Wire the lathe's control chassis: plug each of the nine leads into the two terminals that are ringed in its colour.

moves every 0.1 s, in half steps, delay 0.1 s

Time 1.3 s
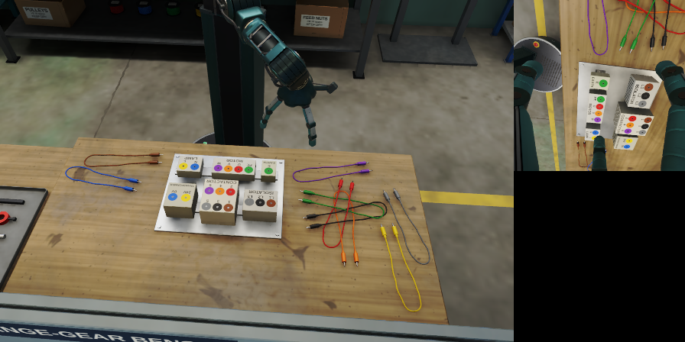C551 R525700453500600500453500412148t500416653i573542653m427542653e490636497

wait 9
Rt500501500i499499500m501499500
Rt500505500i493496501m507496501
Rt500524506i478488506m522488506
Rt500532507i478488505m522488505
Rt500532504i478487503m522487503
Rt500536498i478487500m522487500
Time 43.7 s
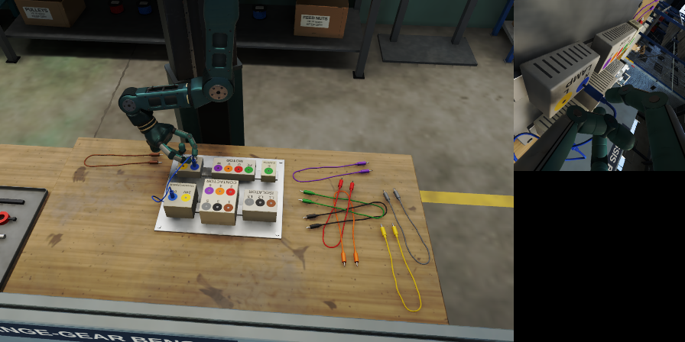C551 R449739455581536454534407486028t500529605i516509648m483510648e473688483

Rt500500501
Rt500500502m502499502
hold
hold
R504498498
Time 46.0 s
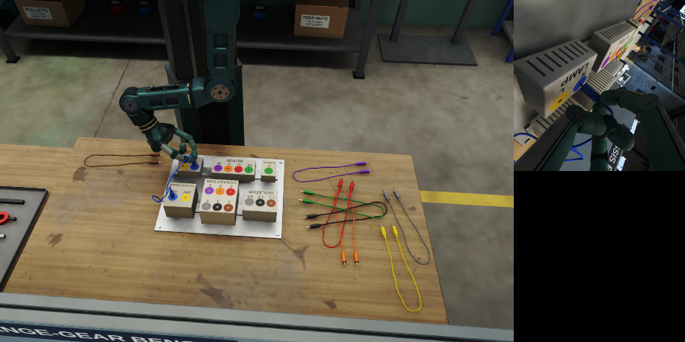C551 R449738455581537454534407486019t500530605i510506648m490506648e473688483

Ri509505501m490506501
Ri502501503m497502503
Ri498499503m502499503
Rt500500498i496498503m504498503
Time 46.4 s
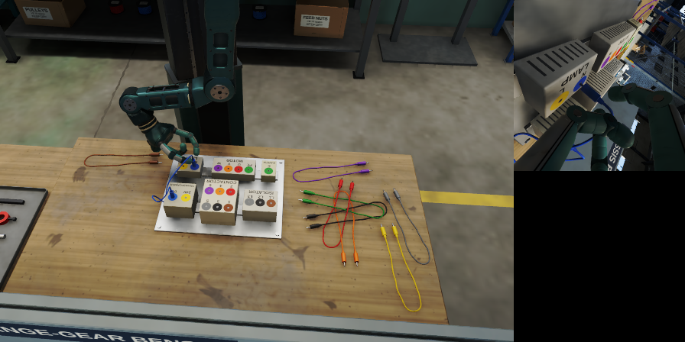C551 R449738455581537454534407486032t500529607i518511649m481511649e473688483

Ri498499502m503498502
hold
hold
R498500502
R496500504t500500501
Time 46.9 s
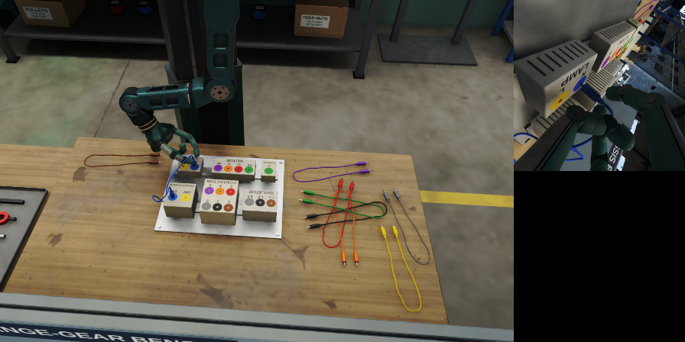C551 R449738455581537454534407486027t500530605i516509652m484509652e473688483

Rt500500502
hold
hold
Ri485491494m516491492
Ri482490489m518490489
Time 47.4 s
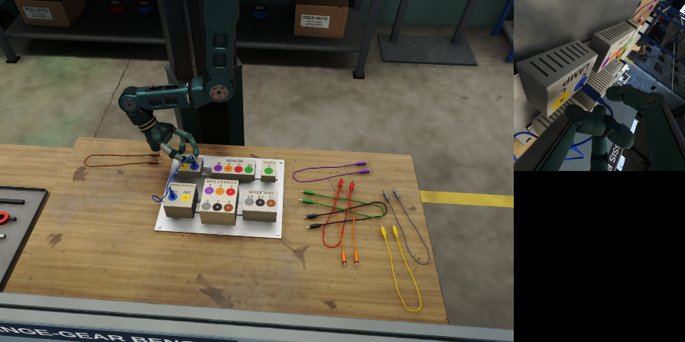C551 R449738455581536454534407486027t500530607i516509652m485509652e473688483

Ri482490488m518490488
Ri483490487m517490487
Ri483490487
Rt500500499
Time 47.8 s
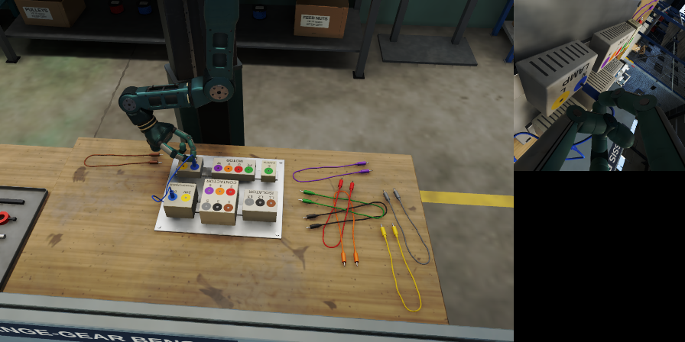C551 R449738455581536454534407486014t500530605i507504648m493504648e473688483

Rt500500498
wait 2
R500506500
R500512500
R500522500
R500530498
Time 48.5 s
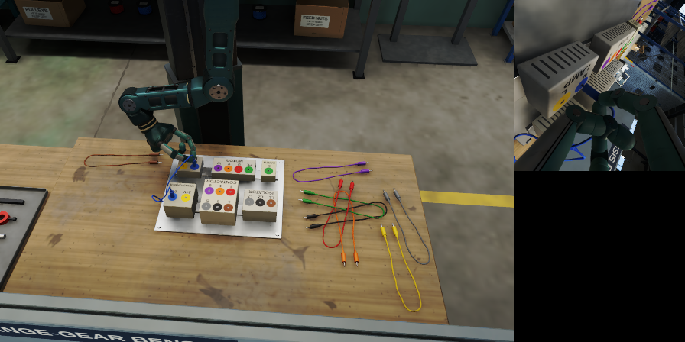C551 R449739456581536454533407486014t500530605i507504648m493504648e473688483

R500526498
R500516500
R502506500
R502498500
